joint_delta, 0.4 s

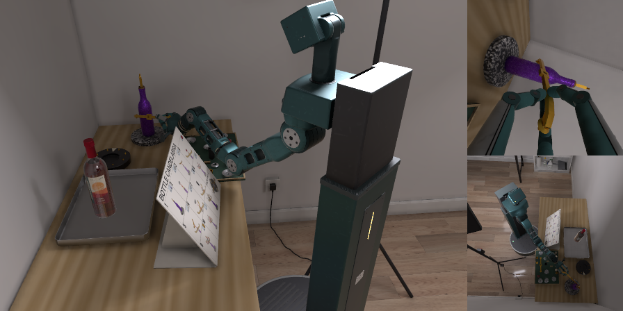R joints 1 45 76 9 -74 7, 813 13 156, 100 1 -6, 6 -22 97, 3, tips 0 -7 150, 11 7 151, -8 5 149. Torso joints 459. Base. Camera -510 856 901, 61 -59 -52, -70 -71 -2

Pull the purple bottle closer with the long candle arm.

R474491511435509584518t501507496i458487464m536491472 B500500500
